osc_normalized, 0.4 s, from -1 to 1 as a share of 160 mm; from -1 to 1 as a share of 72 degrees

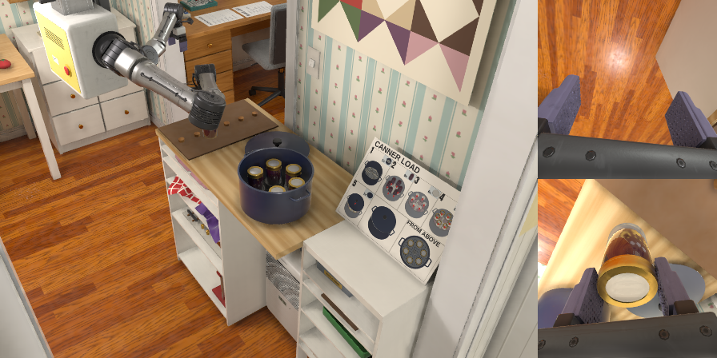R 312 -320 1037, 0 1 -100, 75 66 0, 56. L 595 339 1024, 0 0 -100, 0 -100 0, 94. Base. Camera -654 -1792 2083, 52 60 -62, 76 -66 0

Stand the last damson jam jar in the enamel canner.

[-0.050, -0.638, 0.181, -0.001, 0.003, 0.119, 0.01, 0.000, 0.000, 0.000, 0.000, 0.000, 0.000, -1.00, 0.000, 0.000, 0.000]
